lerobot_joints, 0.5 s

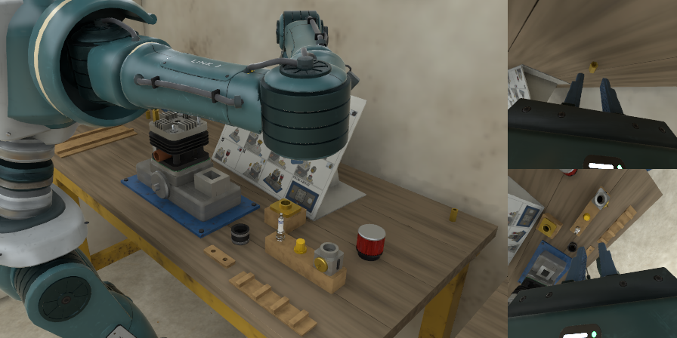R joints 93 84 -89 131 93 -93 84, 322 -331 263, 1 0 -100, -60 -80 0, 22. L joints 50 52 -68 45 -50 51 -85, 578 410 54, 46 -54 -71, 75 66 -1, 29. Torso joints 436. Base. Camera -237 -821 619, 61 65 -46, 73 -69 0
{"right_j1.pos": 93.5, "right_j2.pos": 84.2, "right_j3.pos": -89.3, "right_j4.pos": 131.0, "right_j5.pos": 92.5, "right_j6.pos": -92.7, "right_j7.pos": 83.7, "right_grip.pos": 20, "left_j1.pos": 50.4, "left_j2.pos": 51.6, "left_j3.pos": -68.0, "left_j4.pos": 45.4, "left_j5.pos": -49.5, "left_j6.pos": 51.2, "left_j7.pos": -85.1, "left_grip.pos": 26, "t1.pos": 436.0, "forward.pos": 0.0, "left.pos": 0.0, "turn_left.pos": 0.0}

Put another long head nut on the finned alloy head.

{"right_j1.pos": 93.5, "right_j2.pos": 84.2, "right_j3.pos": -89.3, "right_j4.pos": 131.0, "right_j5.pos": 92.5, "right_j6.pos": -92.7, "right_j7.pos": 83.7, "right_grip.pos": 20, "left_j1.pos": 49.5, "left_j2.pos": 50.3, "left_j3.pos": -66.9, "left_j4.pos": 43.1, "left_j5.pos": -48.5, "left_j6.pos": 51.2, "left_j7.pos": -87.8, "left_grip.pos": 26, "t1.pos": 436.0, "forward.pos": 0.0, "left.pos": 0.0, "turn_left.pos": 0.0}
